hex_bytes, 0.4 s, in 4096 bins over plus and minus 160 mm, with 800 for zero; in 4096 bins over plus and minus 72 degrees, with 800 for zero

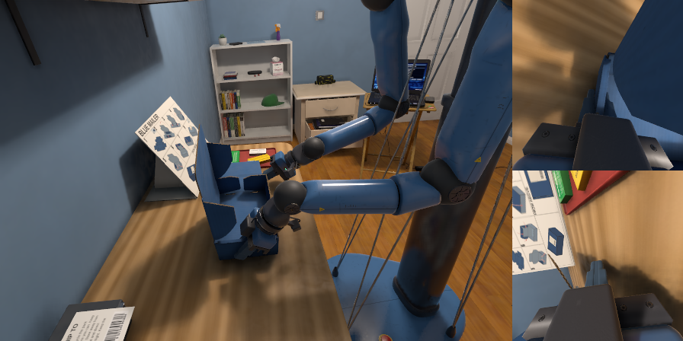R -17 541 876, -83 55 11, 56 83 5, 0. L -76 535 515, -57 81 12, -9 -20 97, 13. Base. Camera 565, -3 50 87, 100 7 0

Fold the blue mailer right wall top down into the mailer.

83B65E76D82F8976FCFFF800800800800800800FFF800800800
